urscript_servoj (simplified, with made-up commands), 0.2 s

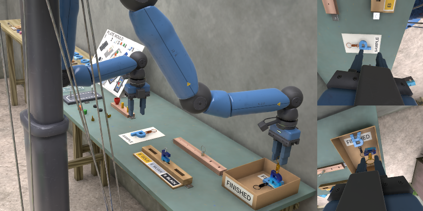R joints 21 24 70 0 -95 -16, 547 -398 143, 0 0 -100, -9 -100 0, 26. L joints -4 -14 114 0 -100 -96, 345 196 128, 0 0 -100, -99 17 0, 40. Torso joints 830. Base. Camera -550 -1223 860, 53 75 -38, 83 -56 5
right: servoj([0.3740, 0.4247, 1.2215, 0.0025, -1.6523, -0.2840])
right: rq_move(184)
left: servoj([-0.0741, -0.2496, 1.9910, -0.0004, -1.7398, -1.6670])
left: rq_move(146)
set_torso([0.830])
set_base([0.000, 0.000, 0.0000])

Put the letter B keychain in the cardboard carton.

right: servoj([0.3746, 0.4231, 1.1627, 0.0025, -1.5890, -0.2851])
right: rq_move(189)
set_base([0.000, 0.000, 0.0001])
